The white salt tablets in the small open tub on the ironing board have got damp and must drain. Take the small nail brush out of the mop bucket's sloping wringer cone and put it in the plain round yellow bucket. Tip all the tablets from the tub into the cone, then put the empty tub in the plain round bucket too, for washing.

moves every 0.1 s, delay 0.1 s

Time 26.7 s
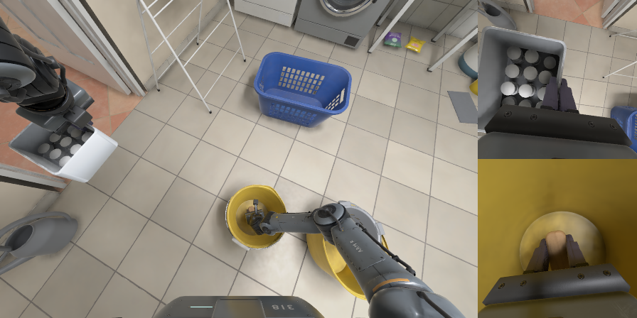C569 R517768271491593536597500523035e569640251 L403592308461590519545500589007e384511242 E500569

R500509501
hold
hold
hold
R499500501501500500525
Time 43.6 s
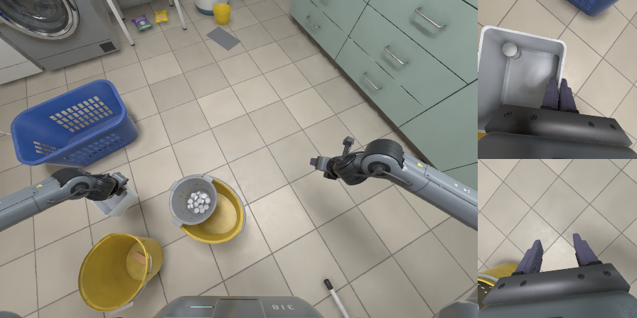C569 R581666310508591542598500480060e636587241 L367693294468591527561497579007e356576231 E500569

L500553501e514529523
L501552500
L502552499
L502553499
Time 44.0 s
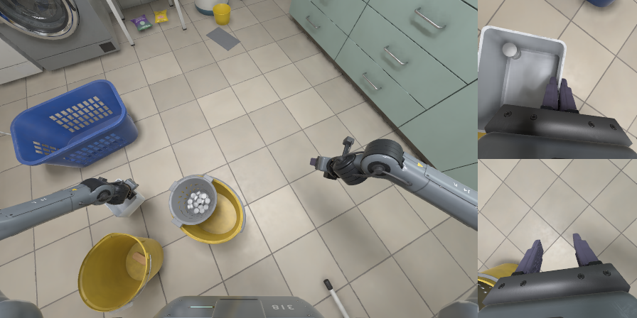C569 R581666310508591542598500480060e635587241 L365719293466590528563499578007e364592243 E500569

L502553500
L502552500
L502551500
L501549500
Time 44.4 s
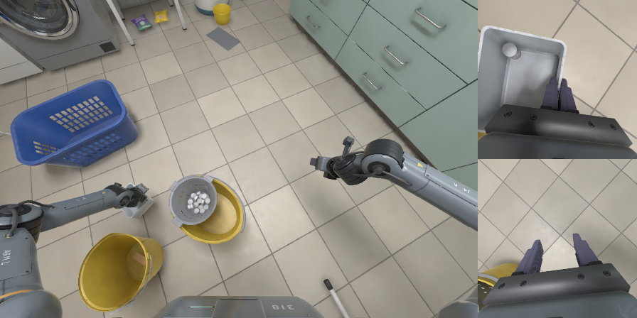C569 R581666310508591542598500480060e635587241 L365739294467590528562499578007e373605248 E500569

L501540500
L501530500
L500522499
L500518500
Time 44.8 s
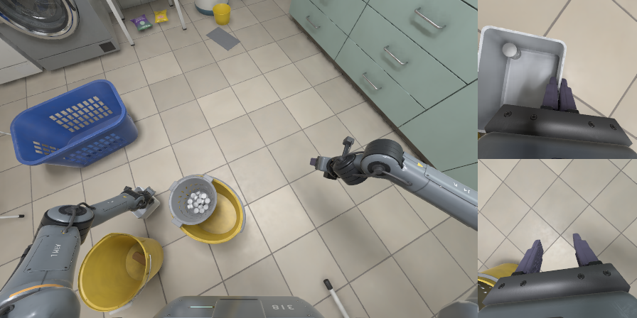C569 R581666310508591542598500480060e635587241 L366758294467590528562499578007e388623249 E500569

L499515500
L500513500
L501507500
L501502500500500501516
